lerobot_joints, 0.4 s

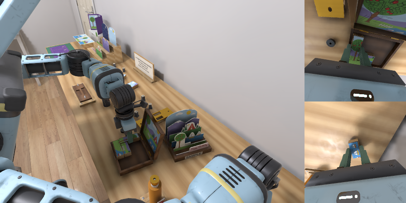R joints 106 53 -80 55 84 -85 -22, 594 -521 30, -1 0 -100, 41 -91 0, 26. L joints 113 -4 -95 80 85 -85 74, 460 -99 38, 0 0 -100, -17 -99 0, 26. Torso joints 382. Base. Camera 277 -610 605, 41 69 -59, 85 -53 -4
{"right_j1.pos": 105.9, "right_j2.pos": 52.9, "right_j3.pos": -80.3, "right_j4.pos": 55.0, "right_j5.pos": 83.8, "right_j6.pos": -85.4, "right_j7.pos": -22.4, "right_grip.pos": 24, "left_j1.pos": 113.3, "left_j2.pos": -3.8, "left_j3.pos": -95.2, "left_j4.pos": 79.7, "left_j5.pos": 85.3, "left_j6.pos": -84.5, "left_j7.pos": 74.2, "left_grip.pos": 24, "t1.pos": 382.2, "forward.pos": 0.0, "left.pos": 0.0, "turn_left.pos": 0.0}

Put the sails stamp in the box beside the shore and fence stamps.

{"right_j1.pos": 105.9, "right_j2.pos": 52.8, "right_j3.pos": -80.3, "right_j4.pos": 55.0, "right_j5.pos": 83.8, "right_j6.pos": -85.3, "right_j7.pos": -22.4, "right_grip.pos": 16, "left_j1.pos": 112.9, "left_j2.pos": -3.6, "left_j3.pos": -95.3, "left_j4.pos": 79.6, "left_j5.pos": 85.0, "left_j6.pos": -84.3, "left_j7.pos": 74.5, "left_grip.pos": 15, "t1.pos": 382.1, "forward.pos": 0.1, "left.pos": 0.1, "turn_left.pos": 0.0}
